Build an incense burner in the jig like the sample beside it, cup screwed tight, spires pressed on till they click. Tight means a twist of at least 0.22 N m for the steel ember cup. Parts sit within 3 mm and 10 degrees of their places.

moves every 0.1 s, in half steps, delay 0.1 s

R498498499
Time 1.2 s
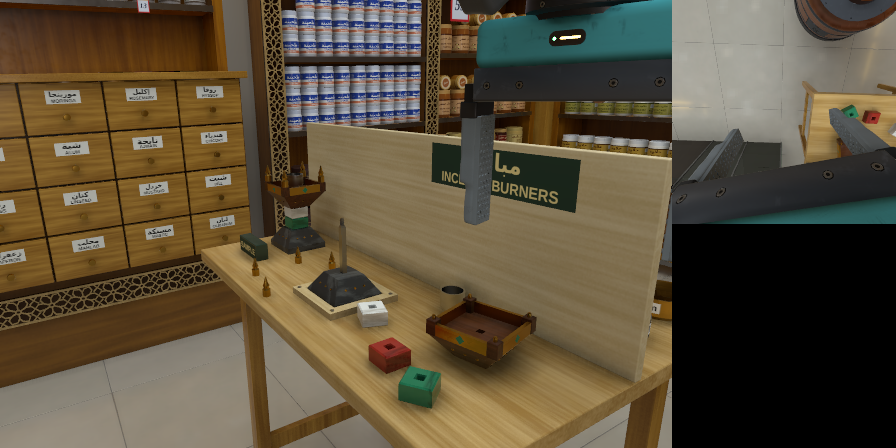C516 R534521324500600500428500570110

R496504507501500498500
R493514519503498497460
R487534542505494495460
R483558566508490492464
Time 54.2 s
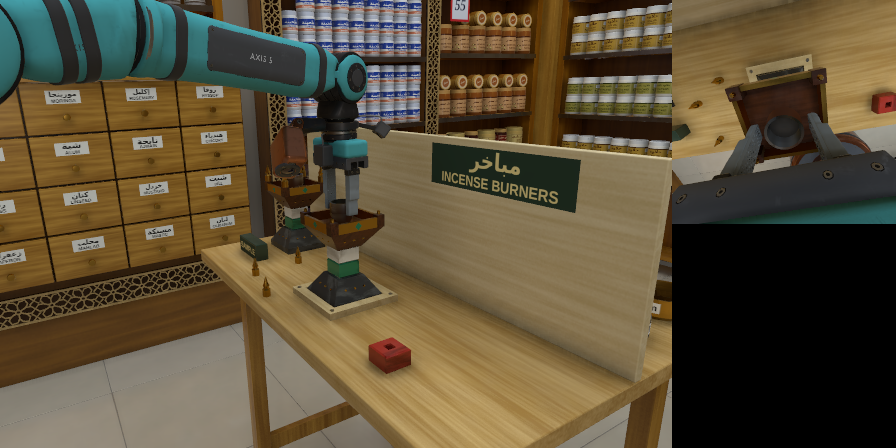C516 R500552469500600500555500416060

R499498498500500500460
R498498499500500500490
R498498499500500500490
R498498499500500500490
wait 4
R498498499500544500500
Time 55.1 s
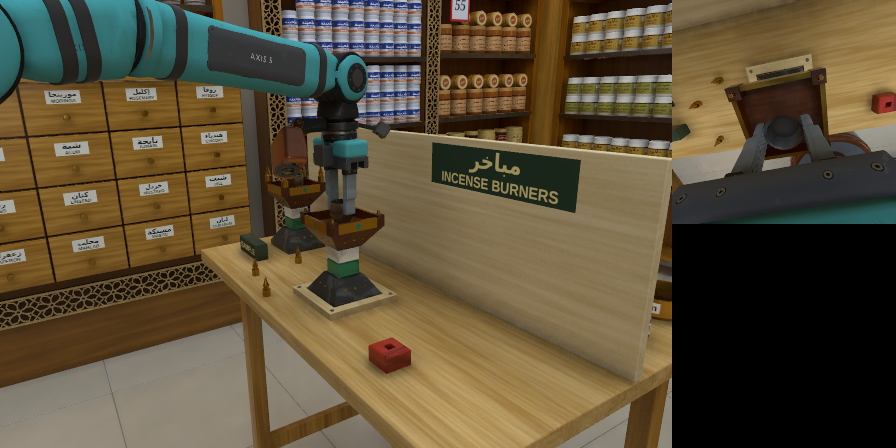C516 R500552469500600500555500416043

R498498499500588500500
R498498499500624500500
R498498499500638500500
R498498499500642500500
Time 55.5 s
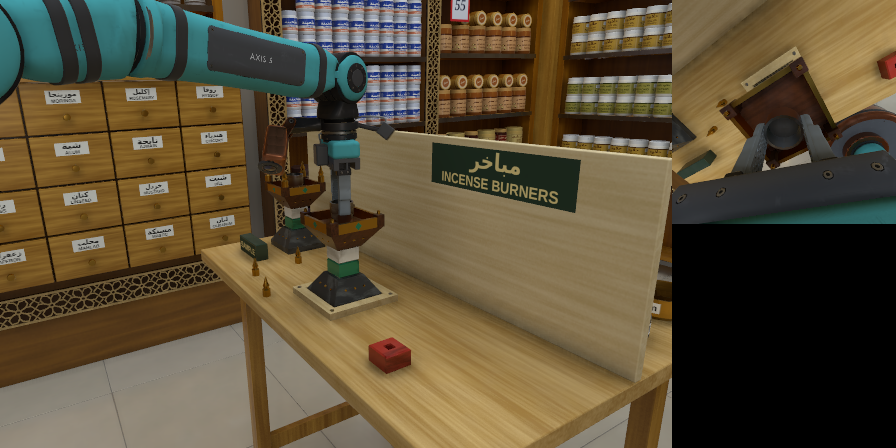C516 R500552469500600500513500401043

R499498498500644500500
R499498498500644500500
R499498498500644500500
R499498498500644500500
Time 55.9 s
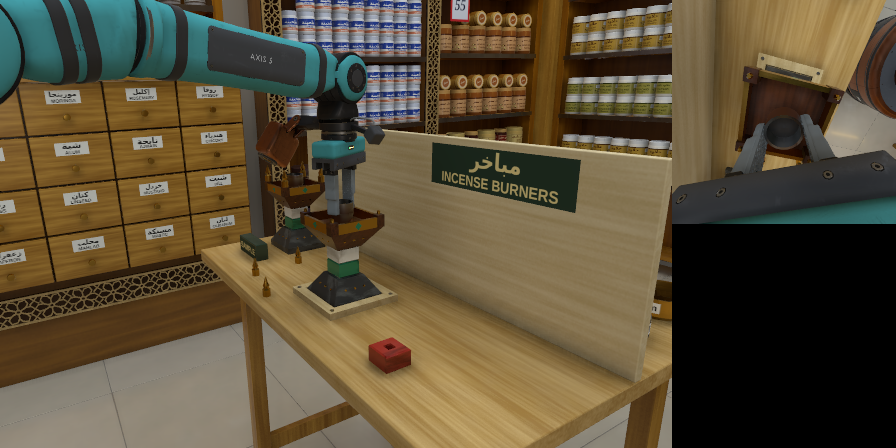C516 R500552469500600500439500421043

R499498498500646500500
R499498498500646500500
R497498497500646500500
R497498497500644500500
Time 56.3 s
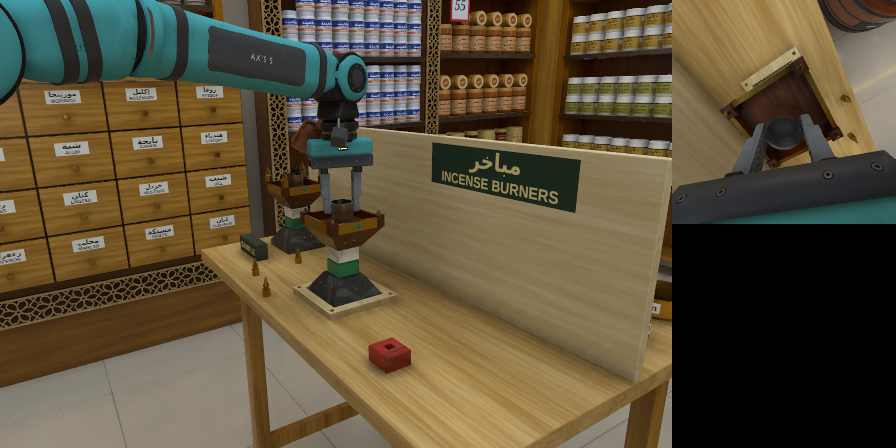C516 R500552469500600500401500488043

R497498497500644500500
R497498497500644500500
R497498497500646500500
R497498497500646500500
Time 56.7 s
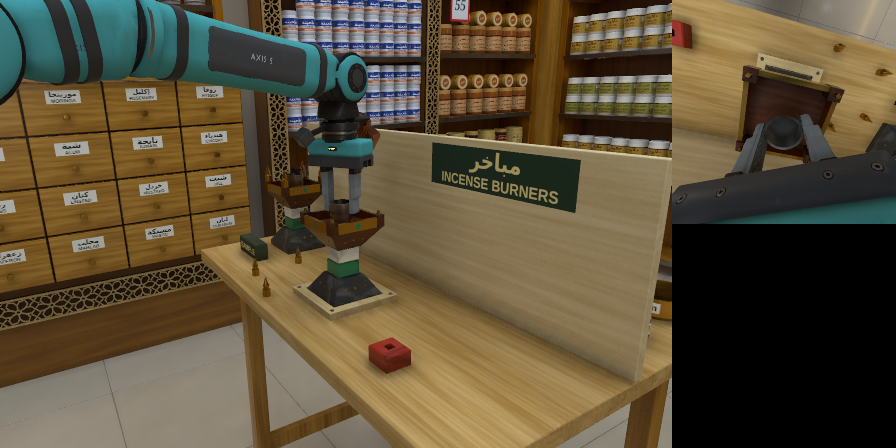C516 R500552469500600500421500562043

R497498497500646500500
R497498497500644500500
R496498499500644500500
R496498499500644500500
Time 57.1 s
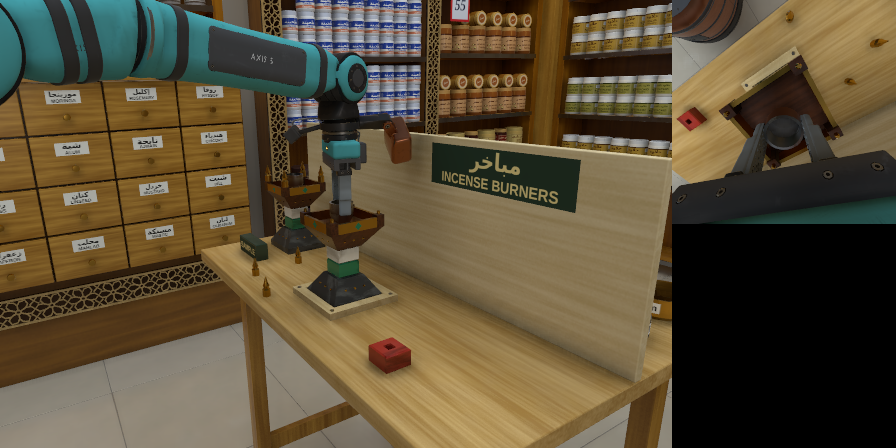C516 R500552469500600500489500599043

R496498499500644500500
R496498499500644500500
R496498499500644500500
R496498499500646500500
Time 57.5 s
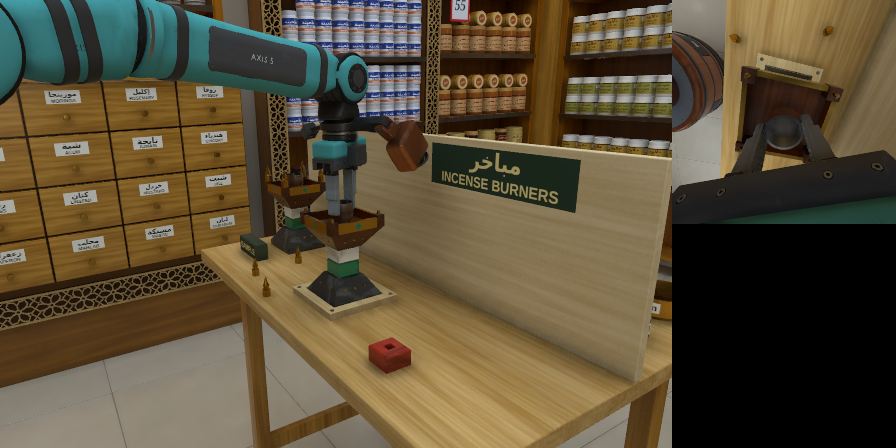C516 R500553469500600500563500578043

R496498499500646500500
R496498501500646500500
R496498501500642500500
R496498501500632500500
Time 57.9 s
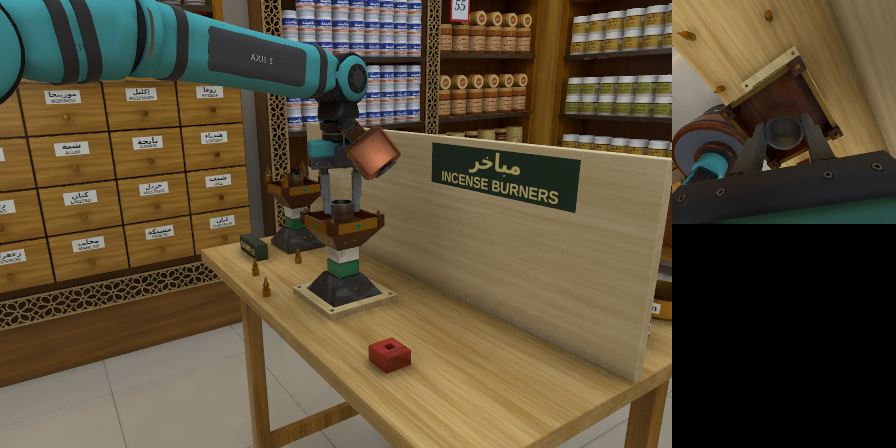C516 R500553469500600500600500510043

R498498499500614500500
R498498499500578500500
hold
hold
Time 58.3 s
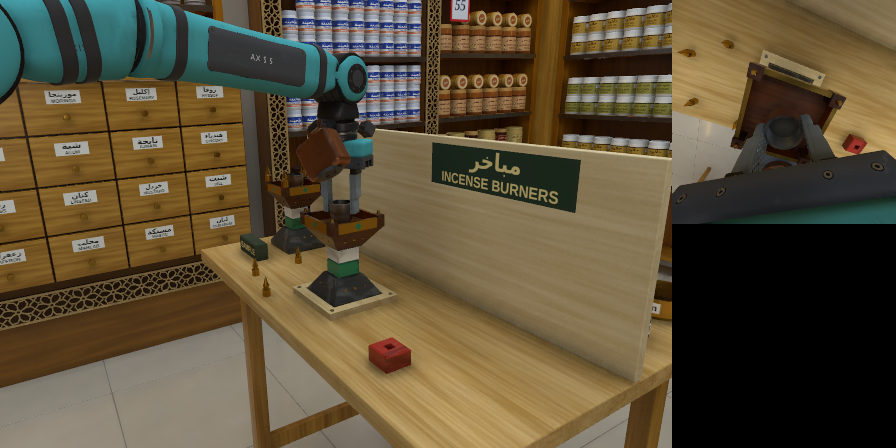C516 R500553469500600500589500454043

hold
hold
R498498499500500500500
R498498499500500500513
hold
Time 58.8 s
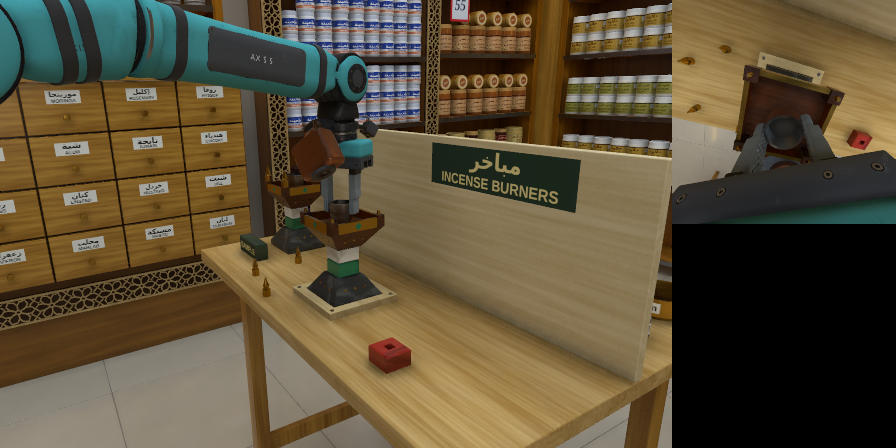C516 R500553469500600500586500450043

hold
hold
R498498499500492500500
R498498499500454500500
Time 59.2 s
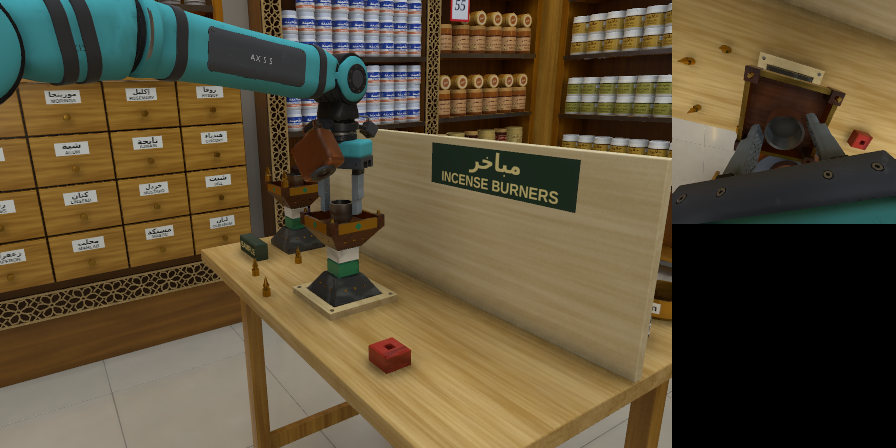C516 R500553469500600500586500450056

R498498499500412500500
R499498498500378500500
R499498498500362500500
R499496498500356500500
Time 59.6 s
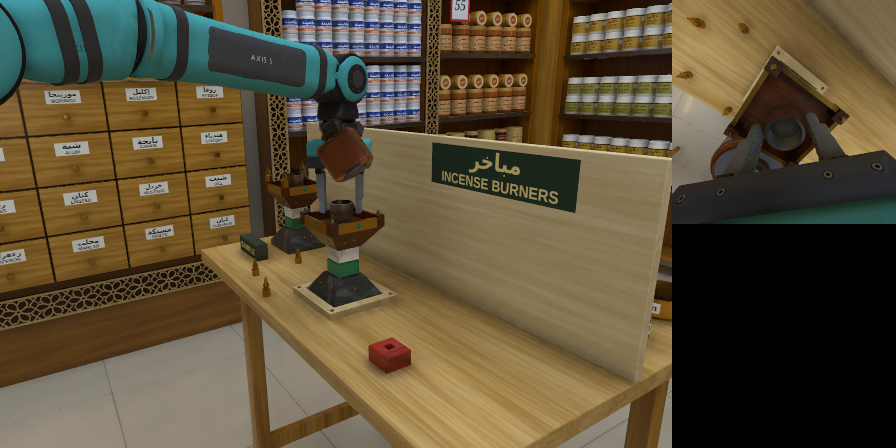C516 R500553469500600500600500493056

R499496498502354501500
R498496499502352499500
R501498498502352499500
R499498498501354498500
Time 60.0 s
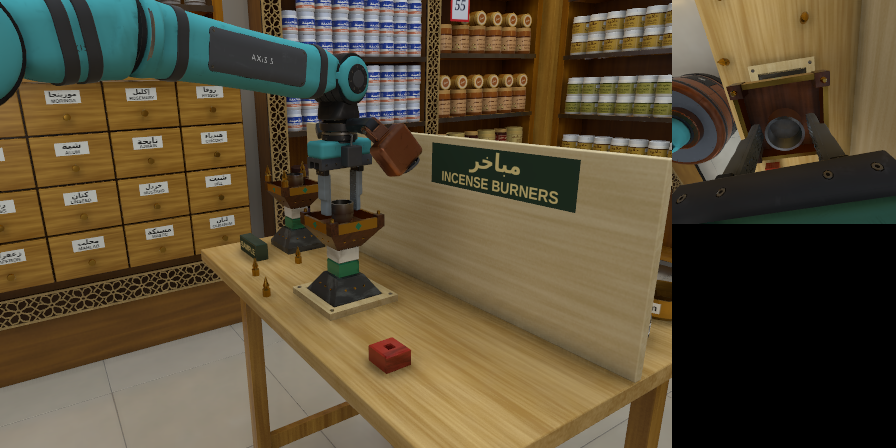C516 R500553469499600500575500567056

R499498498501354498500
R498498499500354500500
R498498499500354500500
R500498500502354501500
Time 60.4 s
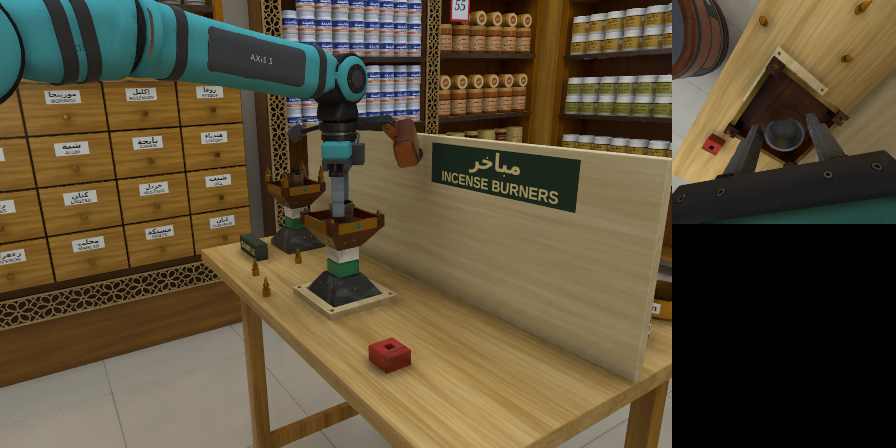C516 R499553469500600500504500600056

R501498498502354501500
R499496498502352501500
R499496498502352501500
R499498498500352500500
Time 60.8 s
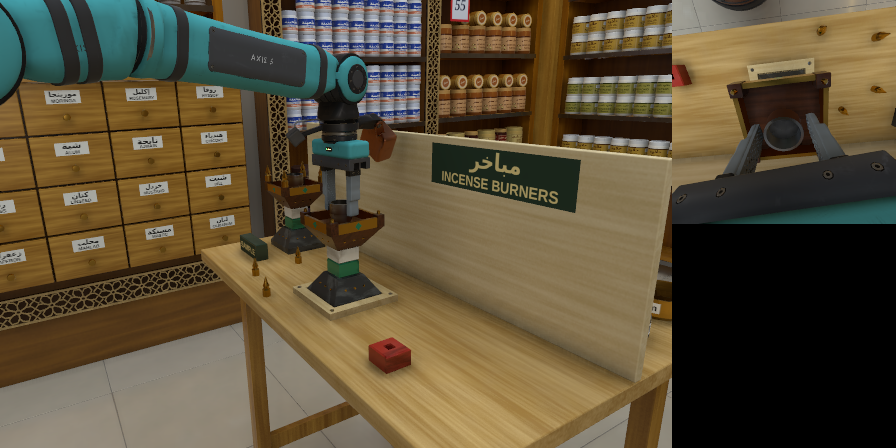C516 R500553469500600500431500572056

R499498498500354500500
R499498498500354500500
R498498499502354501500
R500498500502354501500
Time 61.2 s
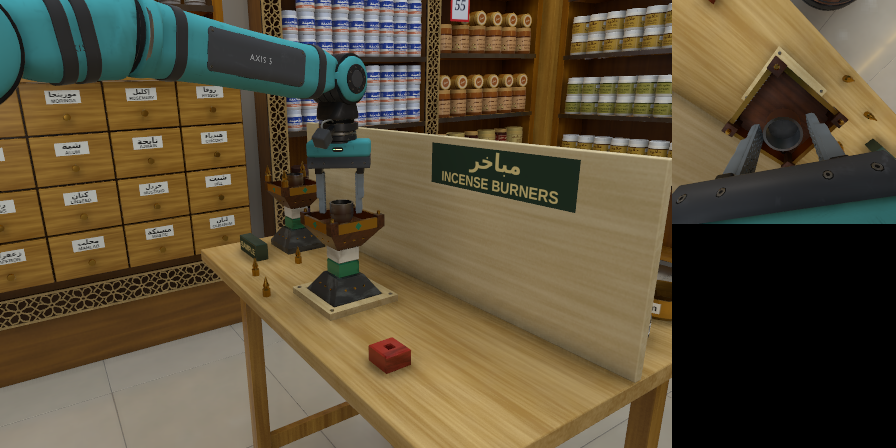C516 R499553469500600500400500501056

R500498500500354500500
R501498498500354500500
R499498498500352500500
R499496498500352500500
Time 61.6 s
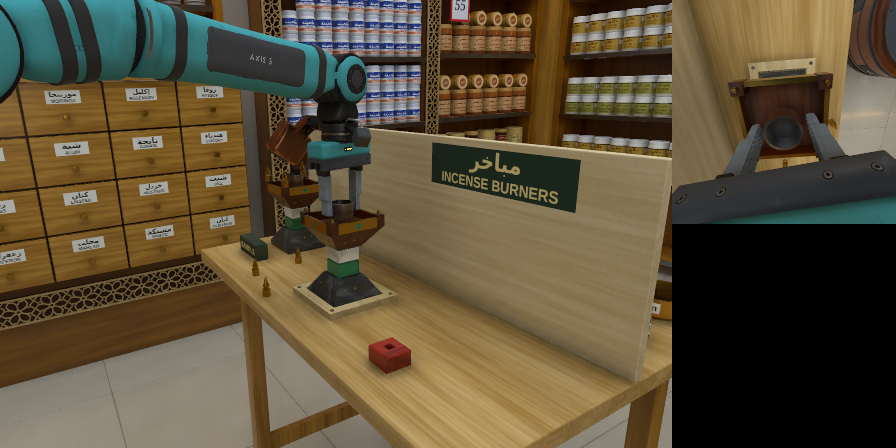C516 R500553469500600500430500429056

R499496498500356500500
R498498499500368500500
R498498499498386499500
R498498499498420499500
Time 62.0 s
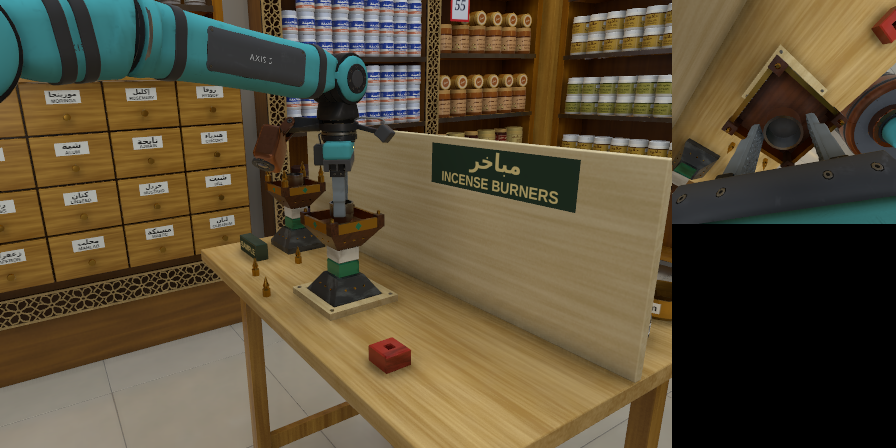C516 R500553469500600501499501400056

hold
hold
R501498498500496500460
R501498498500500500460
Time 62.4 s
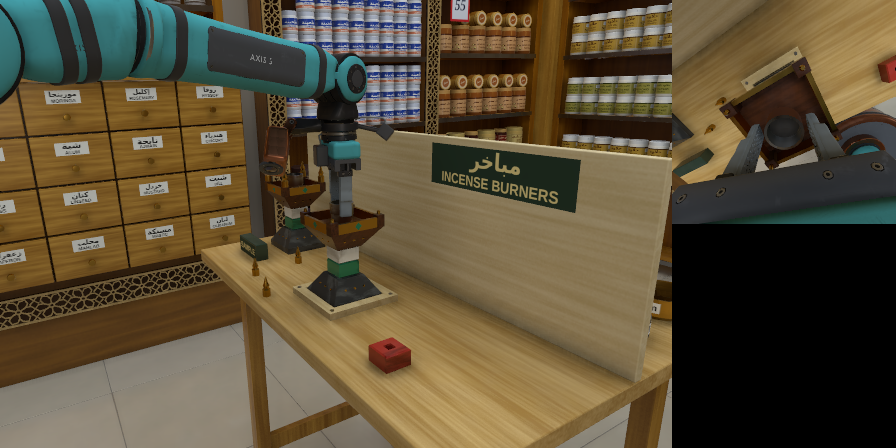C516 R499553469500600500526500403054

R501498498500500500460
R498498499500500500490
R498498499500508500490
R498498499500544500490
R498498499500588500500
